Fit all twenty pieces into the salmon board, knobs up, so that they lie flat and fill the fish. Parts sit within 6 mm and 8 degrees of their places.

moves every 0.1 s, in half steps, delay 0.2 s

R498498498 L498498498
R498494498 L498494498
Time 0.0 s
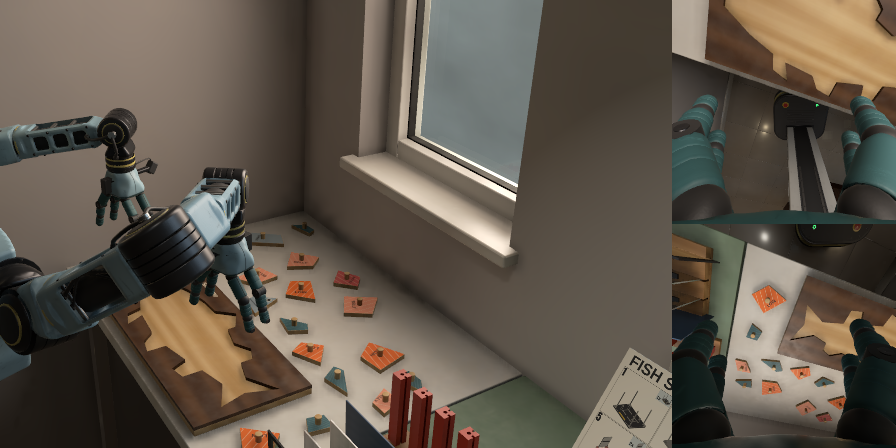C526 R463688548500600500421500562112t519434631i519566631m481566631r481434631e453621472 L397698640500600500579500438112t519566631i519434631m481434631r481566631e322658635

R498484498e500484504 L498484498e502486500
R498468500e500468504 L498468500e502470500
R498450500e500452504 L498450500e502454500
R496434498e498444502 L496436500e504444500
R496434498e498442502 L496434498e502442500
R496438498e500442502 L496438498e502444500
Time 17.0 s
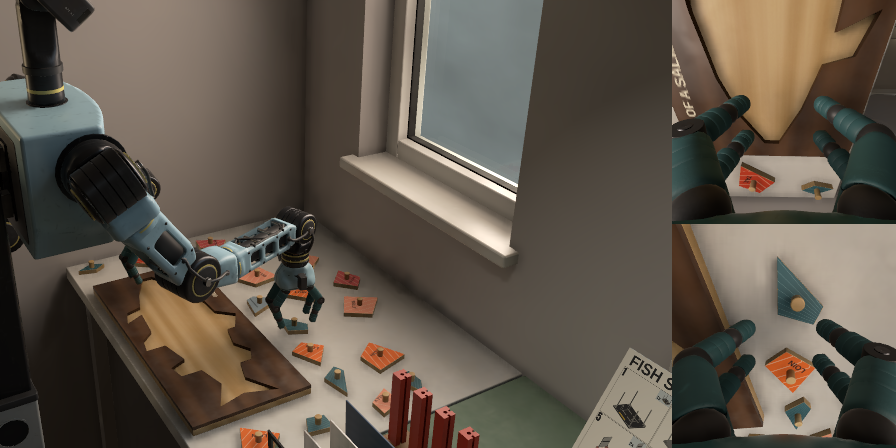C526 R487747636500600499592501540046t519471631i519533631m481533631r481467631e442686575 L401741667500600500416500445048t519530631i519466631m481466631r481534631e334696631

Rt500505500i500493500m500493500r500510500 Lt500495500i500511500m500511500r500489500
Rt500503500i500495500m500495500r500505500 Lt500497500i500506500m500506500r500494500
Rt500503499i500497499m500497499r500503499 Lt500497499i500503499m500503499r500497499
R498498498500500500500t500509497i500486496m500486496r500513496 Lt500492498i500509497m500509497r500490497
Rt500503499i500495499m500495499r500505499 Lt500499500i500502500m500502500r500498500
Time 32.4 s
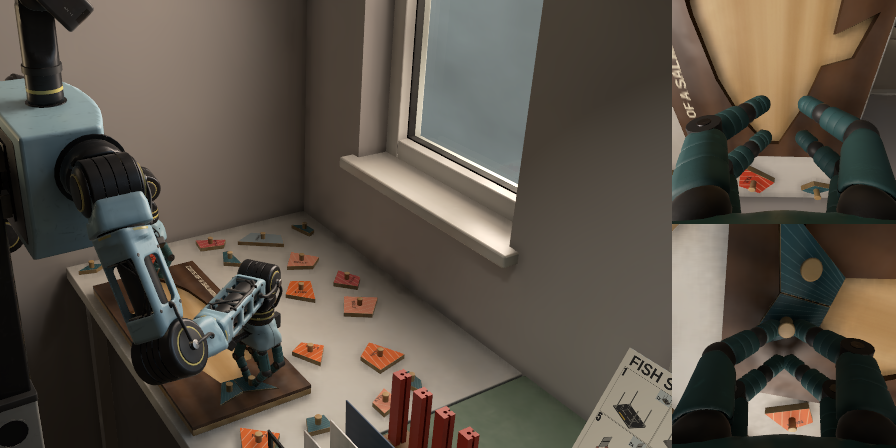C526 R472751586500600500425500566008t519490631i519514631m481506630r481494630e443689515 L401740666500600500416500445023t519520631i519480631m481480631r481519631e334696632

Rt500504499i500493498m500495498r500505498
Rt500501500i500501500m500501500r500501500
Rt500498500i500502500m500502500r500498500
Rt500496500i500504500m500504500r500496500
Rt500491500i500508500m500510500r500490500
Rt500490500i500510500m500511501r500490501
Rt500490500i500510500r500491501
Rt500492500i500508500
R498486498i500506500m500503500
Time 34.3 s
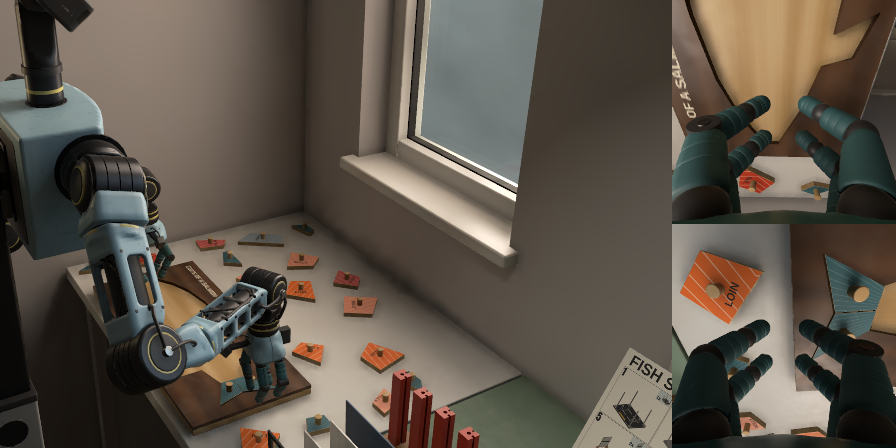C526 R477744560500600501461499592024t519480631i519520631m481519631r481480631e435680497 L401740666500600500416500445023t519520631i519480631m481480631r481519631e334696632

R509520430498536500500
R505516458498522498500
R502510478
hold
hold
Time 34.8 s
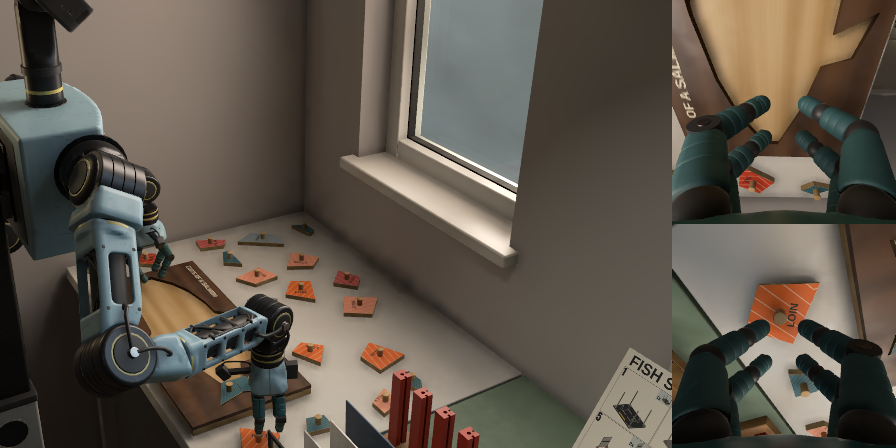C526 R479748546500600501485499599024t519480631i519520631m481519631r481480631e428677491 L401740666500600500416500445023t519520631i519480631m481480631r481519631e334696632

hold
hold
hold
hold
R498498504
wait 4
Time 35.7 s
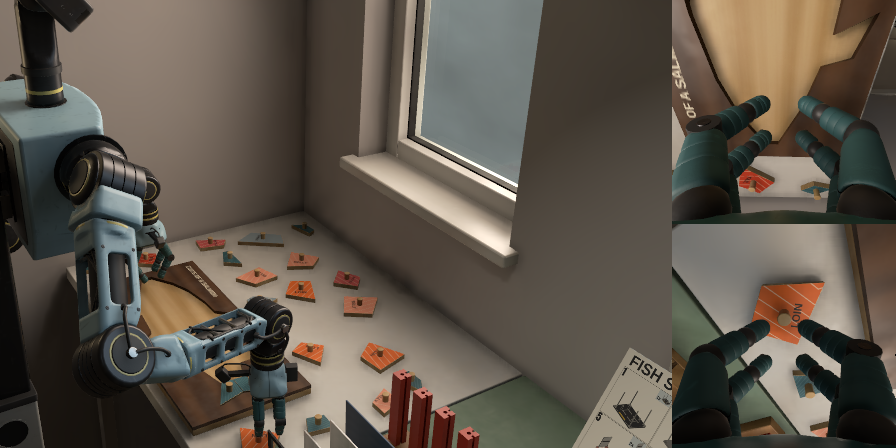C526 R479748546500600500485500599024t519480631i519520631m481519631r481480631e428677491 L401740666500600500416500445023t519520631i519480631m481480631r481519631e334696632

R500516500
R500532500
R500540500
R498536500t500506500i500495500m500496501r500504501
R498522502500500500500
Rt500506500i500495500m500496500r500504500
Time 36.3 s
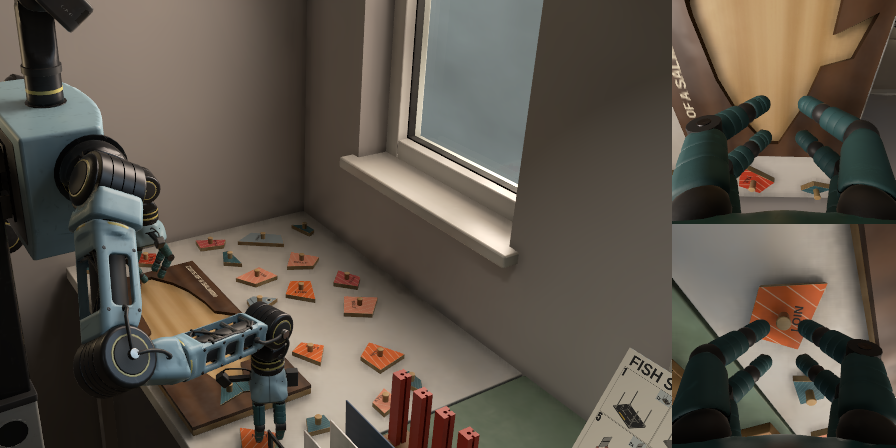C526 R479752546500600500485500599023t519480631i519520631m481519631r481480631e428678493 L401740666500600500416500445023t519520631i519480631m481480631r481519631e334696632

R498504500t500506500i500495500m500494500r500506500
Rt500506500i500495500m500494500r500506500
Rt500504500i500495500
Rt500500499i500500499m500494500r500506500
Ri500500499m500494500r500506500
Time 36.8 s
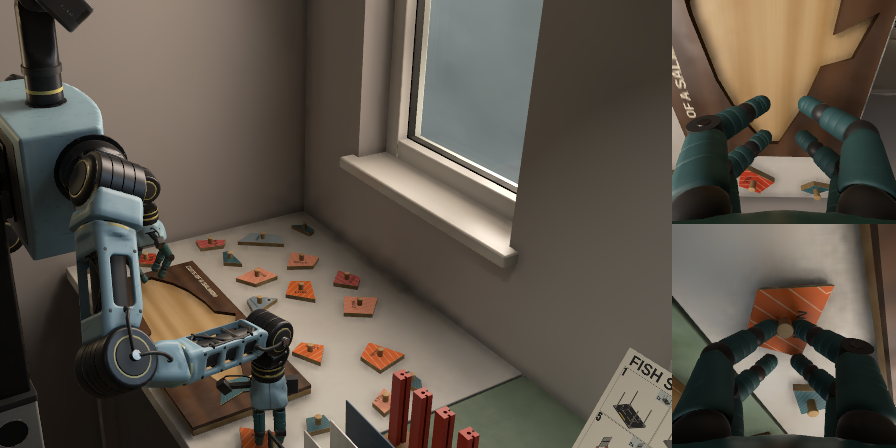C526 R479755546500600500485500599009t519489632i519514632m481512631r481488631e428679493 L401740666500600500416500445023t519520631i519480631m481480631r481519631e334696632

Rm500494500r500506500
Rt500504499i500495499m500497499r500502499
Rt500507498i500490497m500494496r500506496
Rt500510497i500486495m500489494r500511494
R498494502t500509496i500485494m500489494r500511494
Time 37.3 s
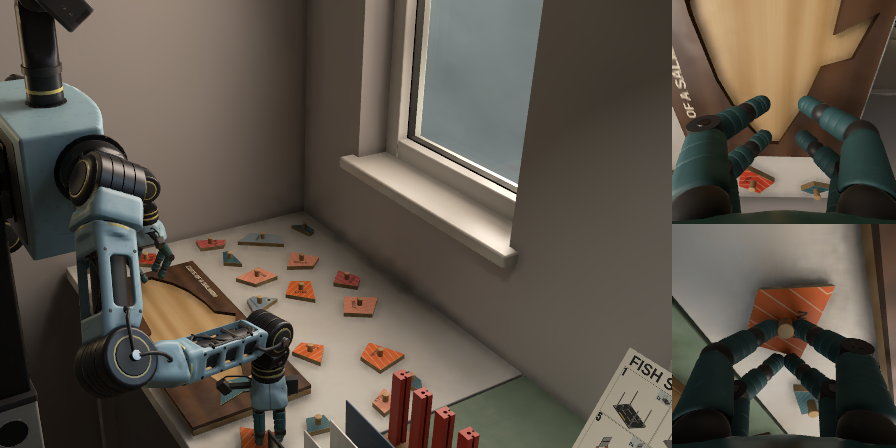C526 R479755546500600500485500599008t519490631i519514631m481506631r481493631e428679493 L401740666500600500416500445023t519520631i519480631m481480631r481519631e334696632

R498472502t500509496
R498448506500496500500
R492434516500488500500
R486436532500476500500
R479450556500460500500
R469466580500444500500
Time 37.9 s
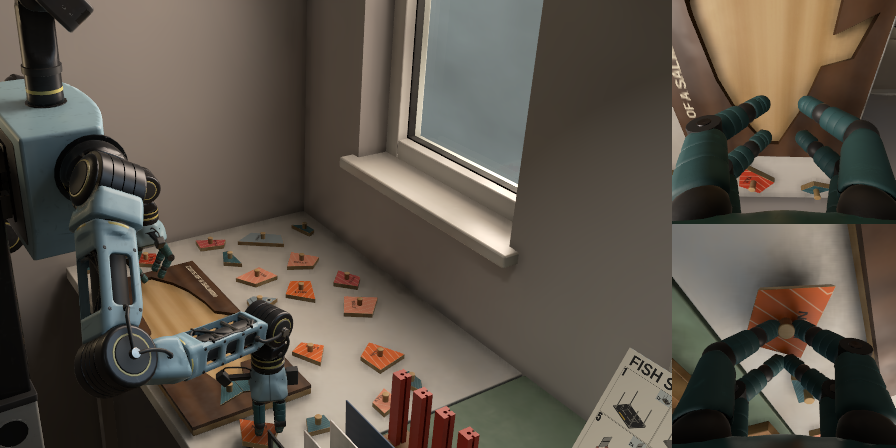C526 R479748547500600500482500598007t519490631i519514631m481505630r481494630e430676491 L401740666500600500416500445023t519520631i519480631m481480631r481519631e334696632

R459482603500428502500e546524539
R451490617500416502500e549536555
R446496627500408502500e547542569
R444496629500406500500e545544579
R442498629502404500500
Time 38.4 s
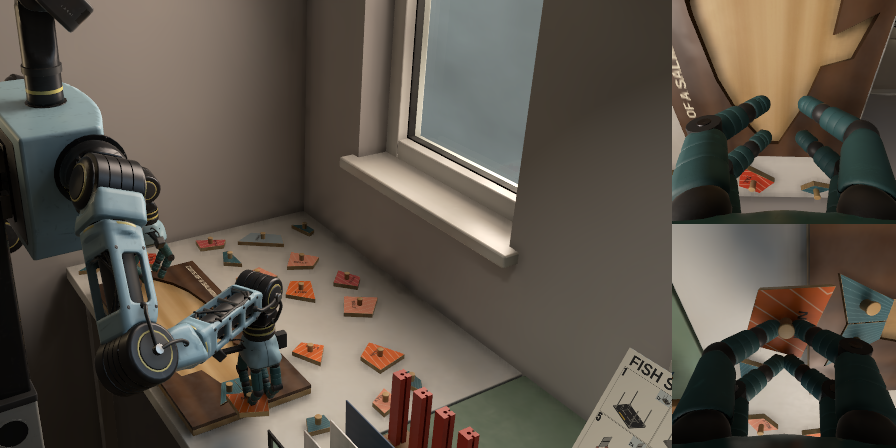C526 R472742564500600500443500582007t519490631i519514631m481505630r481494630e438681499 L401740666500600500416500445023t519520631i519480631m481480631r481519631e334696632

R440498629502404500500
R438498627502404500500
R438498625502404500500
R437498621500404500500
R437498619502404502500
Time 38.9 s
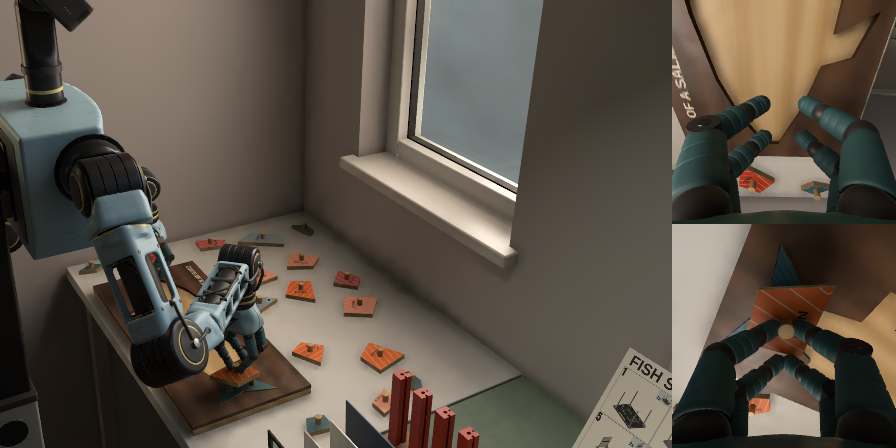C526 R461742590500600499405500531007t519490631i519514631m481505630r481494630e446688517 L401740666500600500416500445023t519520631i519480631m481480631r481519631e334696632

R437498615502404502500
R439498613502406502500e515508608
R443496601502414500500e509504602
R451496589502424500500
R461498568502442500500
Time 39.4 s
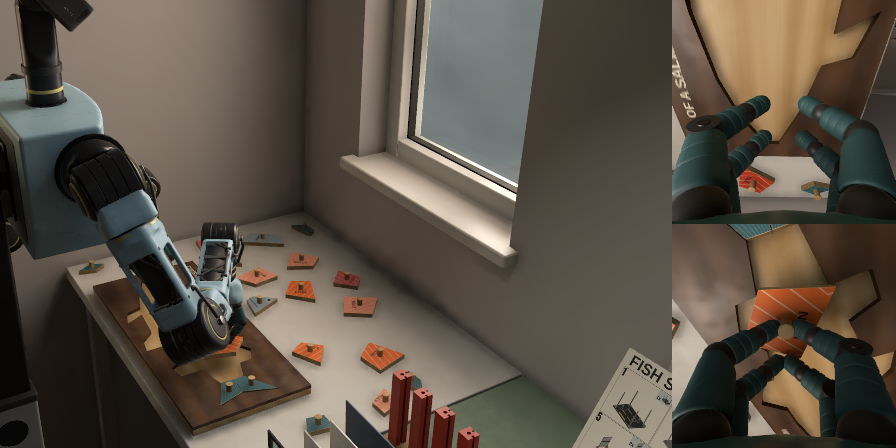C526 R449742613500600499406500466007t519490631i519514631m481505630r481494630e450691539 L401740666500600500416500445023t519520631i519480631m481480631r481519631e334696631

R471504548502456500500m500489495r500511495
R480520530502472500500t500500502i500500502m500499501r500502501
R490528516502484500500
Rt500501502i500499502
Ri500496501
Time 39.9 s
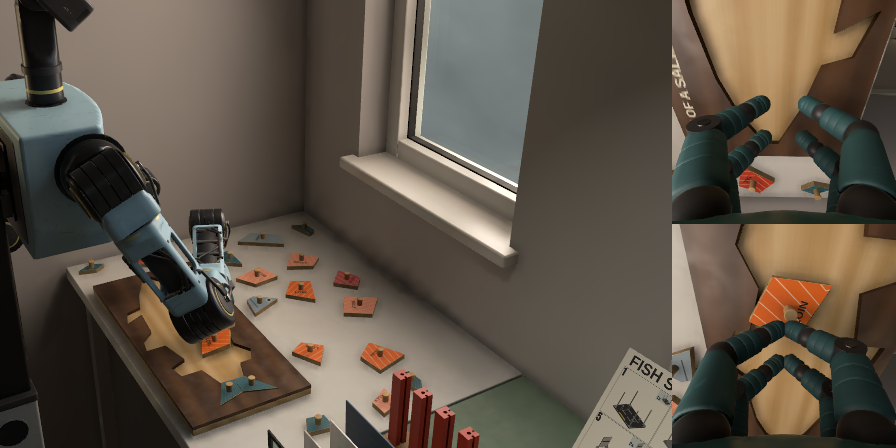C526 R442744625500600500423500436000t519494630i519508630m481506631r481493631e451691549 L401740667500600500416500445023t519520631i519480631m481480631r481519631e334696631

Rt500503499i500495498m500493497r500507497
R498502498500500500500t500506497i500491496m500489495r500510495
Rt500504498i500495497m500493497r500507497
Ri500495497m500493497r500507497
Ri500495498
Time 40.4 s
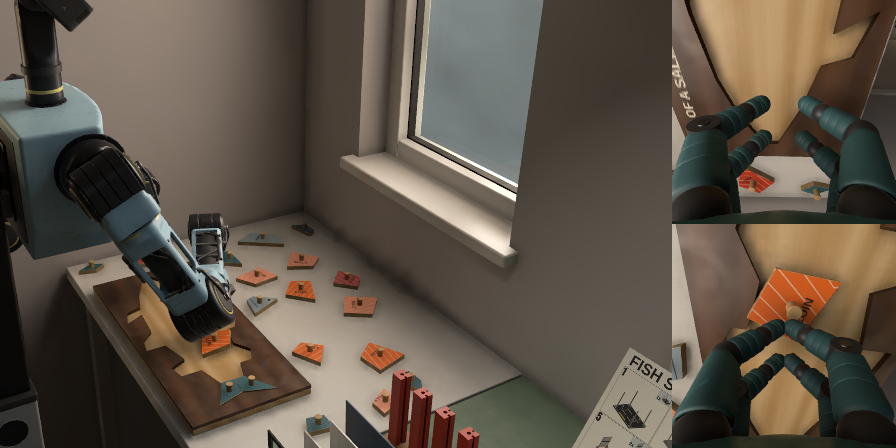C526 R442746625500600500425500434000t519495631i519507631m481506632r481494631e451691549 L401740666500600500416500445023t519520631i519480631m481480631r481519631e334696632

R498498498r500506497
hold
Ri500495498m500494497
hold
Rt500502499
R500492498t500500499i500498498m500497498r500503498
R500480498t500492500i500505499m500506499r500494499
R500468500t500486500i500512500m500513500r500486500
R500462500t500486500i500513500m500514500r500486500
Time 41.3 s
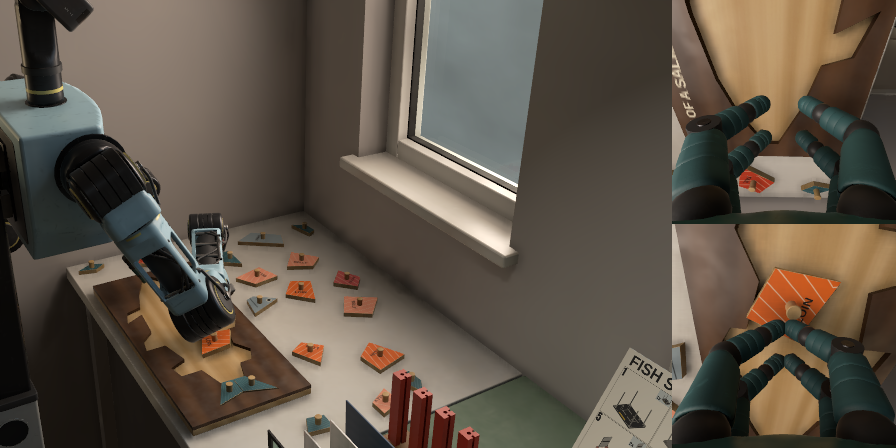C526 R442745625500600500425500434000t519493631i519508630m481507631r481493631e451691549 L401740666500600500416500445023t519520631i519480631m481480631r481519631e334696631

R498468500t500491500i500509501
Rm500505500
hold
hold
R500498498r500501500
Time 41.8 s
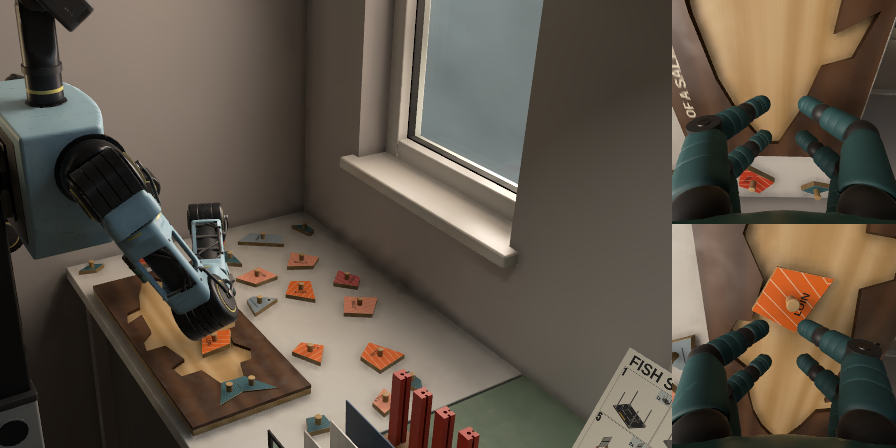C526 R442740625500600500425500434024t519479631i519520631m481520631r481479631e452690550 L401740666500600500416500445023t519520631i519480631m481480631r481519631e334696631

Rt500501500m500499500
hold
hold
hold
R498500496
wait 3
R500512490
R500524482
